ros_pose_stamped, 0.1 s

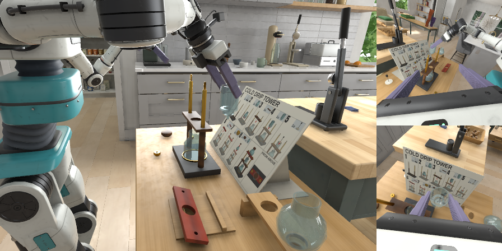R 583 -172 301, 59 9 -80, 16 -99 1, 56. L 404 176 387, 26 -89 -38, -83 -41 39, 128. Base. Camera 245 -810 448, 29 89 -35, 95 -30 3
right_pose: {position: {x: 0.5825, y: -0.1719, z: 0.3007}, orientation: {x: -0.945, y: -0.078, z: -0.317, w: 0.023}}
right_gripper: {position: 0.0563}
left_pose: {position: {x: 0.4037, y: 0.1758, z: 0.3870}, orientation: {x: 0.755, y: -0.343, z: 0.366, w: 0.422}}
left_gripper: {position: 0.1280}
base: {forward: 0.0000, left: 0.0000, turn_left: 0.000}

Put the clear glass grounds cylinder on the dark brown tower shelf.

right_pose: {position: {x: 0.5732, y: -0.1222, z: 0.3107}, orientation: {x: -0.945, y: -0.081, z: -0.315, w: 0.028}}
right_gripper: {position: 0.0513}
left_pose: {position: {x: 0.4035, y: 0.1760, z: 0.3867}, orientation: {x: 0.755, y: -0.343, z: 0.366, w: 0.423}}
base: {forward: -0.0001, left: 0.0000, turn_left: 0.000}
